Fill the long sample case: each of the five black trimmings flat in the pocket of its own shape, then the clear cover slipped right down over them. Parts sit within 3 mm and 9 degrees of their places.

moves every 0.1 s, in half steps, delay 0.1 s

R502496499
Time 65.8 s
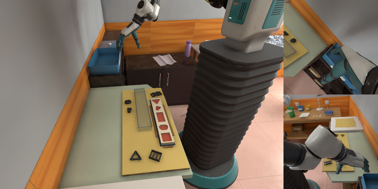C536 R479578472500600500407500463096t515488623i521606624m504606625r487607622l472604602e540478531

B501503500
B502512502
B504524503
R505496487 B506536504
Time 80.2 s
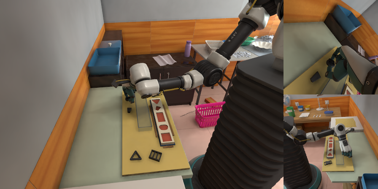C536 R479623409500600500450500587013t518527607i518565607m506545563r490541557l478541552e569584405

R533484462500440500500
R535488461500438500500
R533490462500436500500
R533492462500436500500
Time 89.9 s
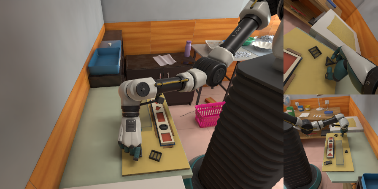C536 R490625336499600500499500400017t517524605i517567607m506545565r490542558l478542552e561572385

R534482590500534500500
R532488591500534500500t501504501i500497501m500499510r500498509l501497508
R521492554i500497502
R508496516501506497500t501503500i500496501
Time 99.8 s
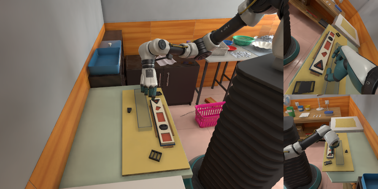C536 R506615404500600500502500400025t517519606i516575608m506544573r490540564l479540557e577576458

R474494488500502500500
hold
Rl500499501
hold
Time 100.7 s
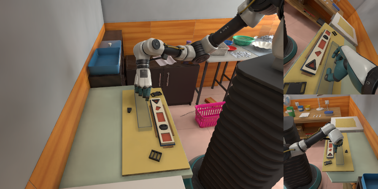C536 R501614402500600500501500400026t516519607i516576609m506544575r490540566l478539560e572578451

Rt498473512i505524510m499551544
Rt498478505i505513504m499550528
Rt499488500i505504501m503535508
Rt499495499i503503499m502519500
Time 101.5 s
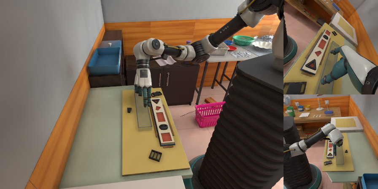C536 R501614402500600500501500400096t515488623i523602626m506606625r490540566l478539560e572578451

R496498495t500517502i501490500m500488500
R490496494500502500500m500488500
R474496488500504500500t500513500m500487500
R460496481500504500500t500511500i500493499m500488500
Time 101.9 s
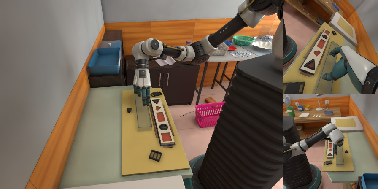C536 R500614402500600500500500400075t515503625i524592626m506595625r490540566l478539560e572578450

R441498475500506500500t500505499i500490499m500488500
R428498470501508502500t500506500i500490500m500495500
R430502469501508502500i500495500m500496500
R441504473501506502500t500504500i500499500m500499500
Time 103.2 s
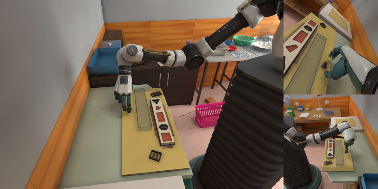C536 R479617394500600500493500400053t515513624i524581625m506581625r490540566l478539560e557574428

R504526498t500505500i500495500m500495500
R504528500t500504500i500495500m500495500
R503522501t500504500i500495500m500495500
R503514501t500504500i500495500m500495500
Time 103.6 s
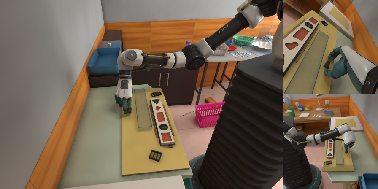C536 R480623394500600500493500400040t515518624i524574625m506574625r490540566l478539560e557575426

R502504499t500504500i500495500m500495500
Rt500504500i500495500m500495500
Rt500504500i500495500m500495500
R504496498t500504500i500495500m500495500
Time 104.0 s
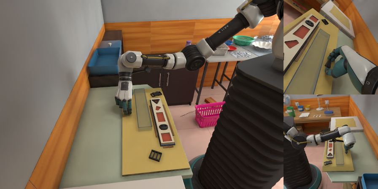C536 R480625394500600500493500400029t515523624i524568625m506568625r490540566l478539560e557575426

Rt500504500i500495500m500495500
Rt500505500i500495500m500495500
Rt500502499i499499499m500499499
Rt500507498i499498499m500498499r500500499l501500499
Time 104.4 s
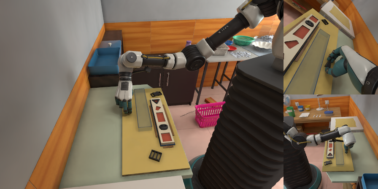C536 R480625394499600500493500400023t515525625i524564626m506564626r490540566l478539560e557575426

Rt501511497i499496498m500496498r500500497l501500497
Rt501512497i499495498
Ri499494499m500495498r500500497
R502492499i499494499r500500497l501501497
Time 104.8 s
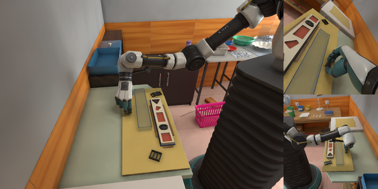C536 R480625394500600500493500400022t516527624i524564625m506564625r490540563l479539557e557575426

R504484498m500494498
R506470499r500500497
R511456499r500500497l500500498
R524450500500506500500
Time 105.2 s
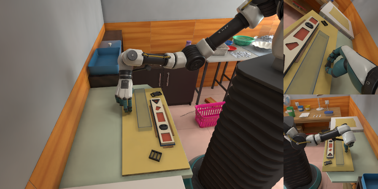C536 R480622394500600500493500400022t516527624i524564626m506564625r490540560l479540554e557575427

R551454500500516500500t500511498r500501497l500500498
R580468500499524498500
R599480499500528500500
R605490497500530500500r499501499l500501499
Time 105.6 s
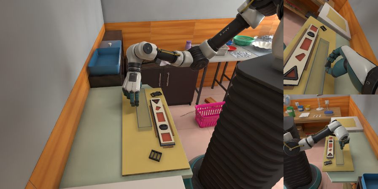C536 R491614394500600500481500402022t515526624i524563625m506564625r491541557l479540552e566580436

R604498495499528498500
R586506494497524499500
R564516496499520498500t501511497r500502499l500501499
R541520498500512500500
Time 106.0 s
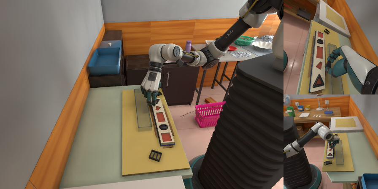C536 R511614393499600500463500407022t515526624i524564625m506564625r490542556l478541551e585585449

R521522497500506500500
R507516497
R502508499
hold
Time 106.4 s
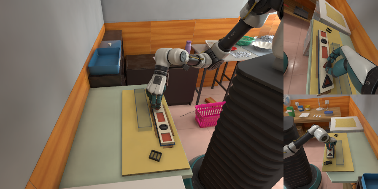C536 R515618393499600500459500409022t515527624i524564626m506564625r490543556l478542551e592587450

hold
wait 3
R498498496
hold
hold
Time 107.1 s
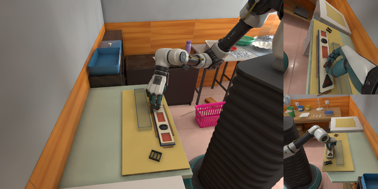C536 R515619393499600500459500409022t515527624i524564626m506564625r490543556l478542551e592587450

hold
R501504497
R501510497
R501512497
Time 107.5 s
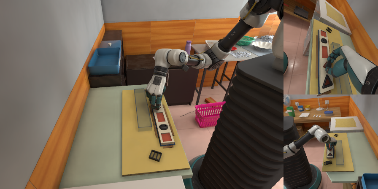C536 R514619393499600500459500409022t515527624i524564626m506564625r490543556l478542551e592587450

R502510499
R502506499500502500500
hold
hold
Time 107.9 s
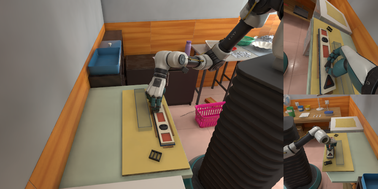C536 R514621393500600500458500409022t515527624i524563625m506564625r490543556l478542551e593588449

Rt501508499i499496499m500496499
Rt500503500i500499500m500499500
Rt500499500i500501500m500501500
Rt500497500i500503500m500503500
Rt500495500i500505500m500505500
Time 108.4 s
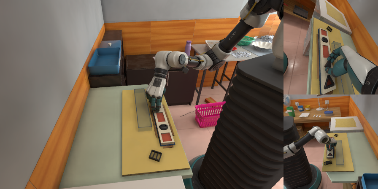C536 R514621393500600500458500409023t515526625i524564626m506565626r490543556l478542551e593588449

Rt500491500i500511500m500510500r500498504l500498504
Rt500491500i500512500m500509500r500499503l500499503
Rt500492499i499510499m500508499r500498507l501498506
R499498498t500495499i500504499r500499504l501499503
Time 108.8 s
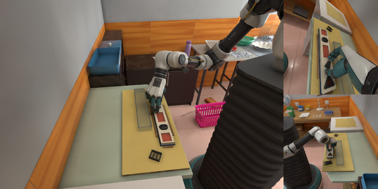C536 R514621393500600500458500409040t515519624i524574626m506573625r490542558l478540553e593588449

Rt500497500i500498500r500500504l500500502
Rt500503500i500500501m500500501r500499504l500500503
Rt501510500i500498500m500497500r500499502l500500502
Rt501514499i500497499m500494499r500500498l501500499
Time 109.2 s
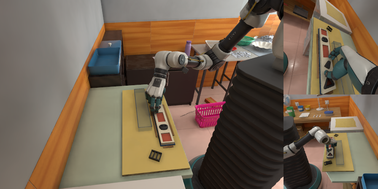C536 R514622393500600500458500409048t515514624i524576625m507577625r490541564l478540557e593588449

Rt501512499i500495499r500500497
Rt500509499i500495500m500495499r500500497
R501488497t499493501i500500501m500502501r500500502l500500502
R502480499500498500500t499491502r500500502l500500502
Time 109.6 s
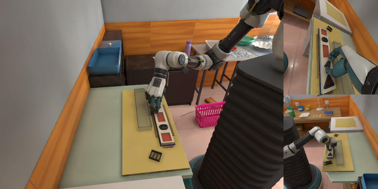C536 R514622393500600500458500409030t516527623i524572625m506571624r490540562l479540556e593588449

R502472513500490500500t499490501
R502472528500480500500t500497500r500500502l500500502
R502478550500466500500
R502488565501454497500
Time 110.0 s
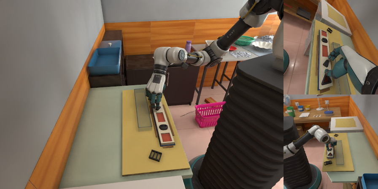C536 R514617396499600500464500407040t515518625i524574626m507574625r490540564l479540558e590584456

R501496577501448497500l500499501
R503498581500446500500
R502500579500448500500
R503502576500450500500
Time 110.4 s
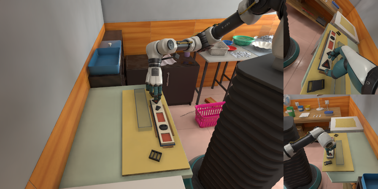C536 R515616411500600501498501400040t515519624i524574626m507574625r490540566l478539560e583568472

R503502563499456498500
R503502552499464498500
R503500534500476500500
R502498519500486500500
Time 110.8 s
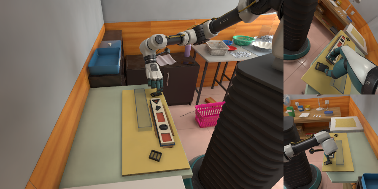C536 R515617425500600500529500404040t515519624i524574626m507574625r490540566l478539560e578561475

R502498508502492499500
hold
hold
hold
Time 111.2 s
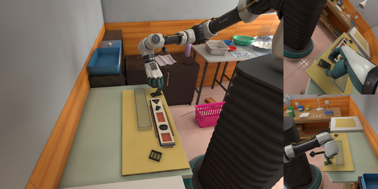C536 R515617428500600500536500407040t515519624i524574626m507574625r490540566l478539560e577561475

R502508499
R502518499
R502528499
R499528498
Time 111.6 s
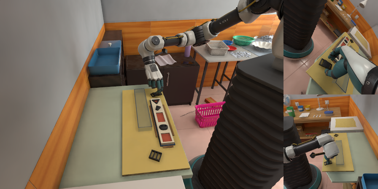C536 R515620428500600500536500407040t515519624i524574626m507574625r490540566l478539560e578563473

R499524498
R499516498
hold
hold
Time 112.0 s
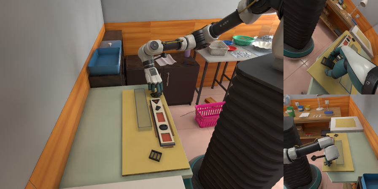C536 R515625428500600500536500407040t515519624i524574626m507574625r490540566l478539560e578567470

hold
Rt500505500i500495500m500495500
hold
Ri500494500
Rt500504500i500494500m500495500
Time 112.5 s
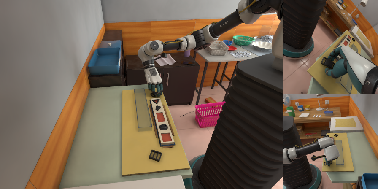C536 R515625428500600500536500407033t515522624i524570626m506571625r490540566l478539560e578567470

Ri500494500
Rt500501500i500499500m500495500
R502498499t500502500i500498500m500499500
Rt501507499i499496499m500498499r500500499l501501498
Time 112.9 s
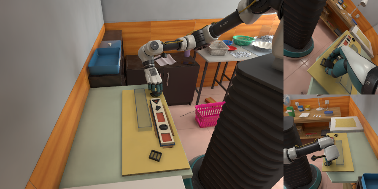C536 R515625428500600500536500407027t515524624i524566626m507567625r490540566l478539560e578567470

Rt501512497i499494498m500497498r500500497
Rt501512497i499494498m499496498l501500497
Rt501513497i499493498m499494498r500500497l501500497
Ri499492498r500500497
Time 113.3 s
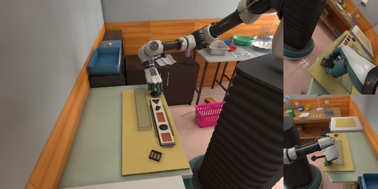C536 R515625428500600500536500407026t515525624i524566626m506567625r490540563l479539557e578567470

Rr500500497l500500498
Rr500500497l500500498
hold
R501496497r500501497l500501498
R501488497
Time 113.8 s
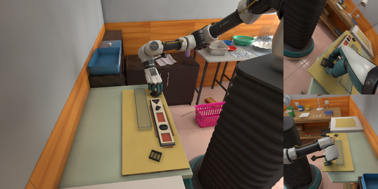C536 R515625428500600500536500407025t515525624i523565625m506566625r491540559l479539554e578567470

R499478498500502500500
R495466498500510500500r499501498l500501498
R487462500498524501500
R476466500500540500500
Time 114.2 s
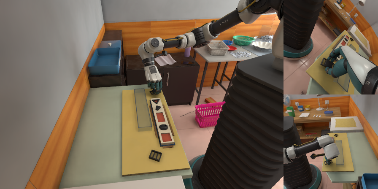C536 R514621428500600500532500405025t515525624i523565625m506566625r490541557l478541552e578564472

R467476500500554500500r500502499l500501499
R461484497500564500500
R461490497500568500500
R459492497501568502500
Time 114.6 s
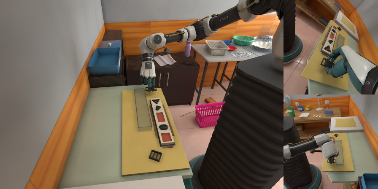C536 R507617428501600500493500400025t515525624i523565625m506566625r490543556l478542551e579557479

R460492499499568503500
R459494497499568503500
R459496497501568502500
R459496497500568500500
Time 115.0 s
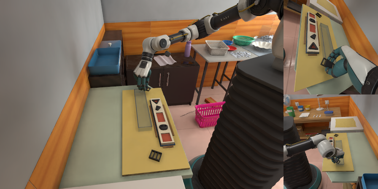C536 R498616428500600500448500415025t515525624i523565625m506566625r490543556l478542551e582555481

R457496498500568500500
R459498497501566502500
R462498498503564501500
R468498498503556501500
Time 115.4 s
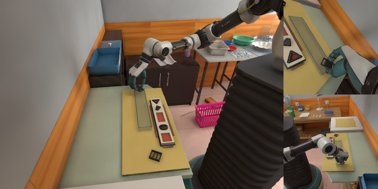C536 R490616428500600499415500448025t515525624i523565625m506566625r490543556l478542551e584566474

R472498498503546501500
R482498500503532501500
R491498500500518500500
R497498499500508500500
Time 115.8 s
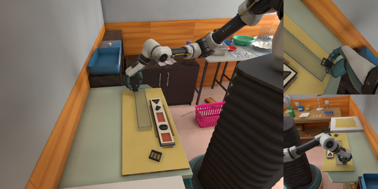C536 R485615428500600500403500474025t515525624i523565625m506566625r490543556l478542551e583576463

hold
hold
hold
B501506498
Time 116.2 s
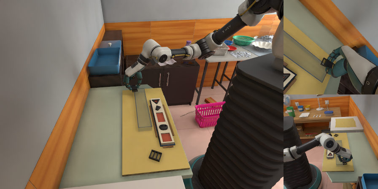C536 R484616428500600499403500476025t515525624i523565625m506566625r490543556l478542551e583577462

B501516495
B502528491
B504539488
R504492489503500501500 B505549484
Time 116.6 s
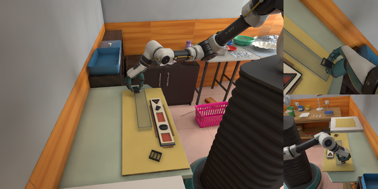C536 R488616424500600499402500478025t515525624i523565625m506566625r490543556l478542551e587577456

B506555482
B506561480
B507565479
B507566479
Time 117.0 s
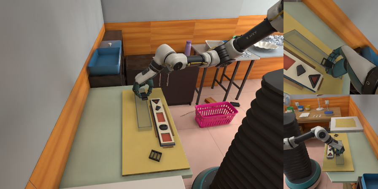C536 R499616408500600500401500484025t515525624i523565625m506566625r490543556l478542551e598577436

R500498500t500512497m500495499 B507564480
B506561481
B506556482
B505548484
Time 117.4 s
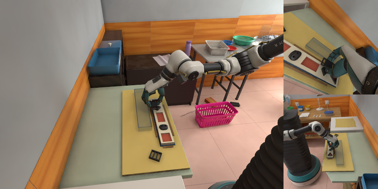C536 R510615390500600500401500490025t514525624i523565625m506566625r490543556l478542551e611577412

B504540487
B502529490
B501518494
hold
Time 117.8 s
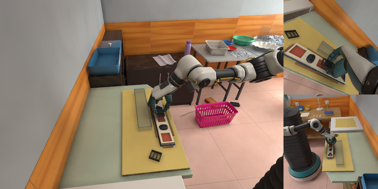C536 R516616379500600501400500493025t514525624i523565625m506566625r490543556l478542551e618577397

hold
hold
hold
hold
